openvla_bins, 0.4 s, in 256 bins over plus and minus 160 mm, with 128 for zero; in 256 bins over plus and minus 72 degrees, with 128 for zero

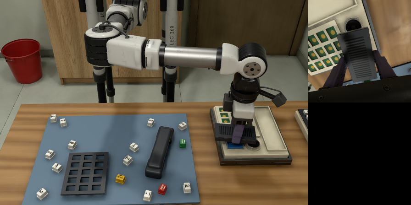R 220 75 902, 0 76 65, -12 64 -76, 53. Base. Camera 725, 0 -77 -64

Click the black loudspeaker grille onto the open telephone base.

146 135 130 129 119 121 102 128 128 128
